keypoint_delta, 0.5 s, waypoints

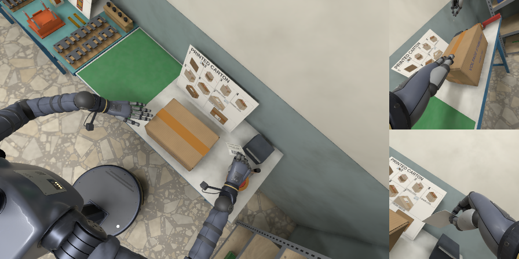R 298 872 147, 31 64 71, 31 -77 56, 0, tips 15 42 123, 17 53 124, 7 45 63, -10 43 56, -22 42 51. L -179 964 321, 24 97 0, -97 24 1, 28, tips 55 -104 74, 27 -144 97, 4 -150 106, -17 -142 101, -40 -123 85. Base. Camera 1969, 12 95 28, 99 -13 0

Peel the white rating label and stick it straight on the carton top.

R427495522408488524395486525t502512496i502488495r500500500l501499501 L500500500t500500500i500501501m500497496r499497496l500500500 B500500500
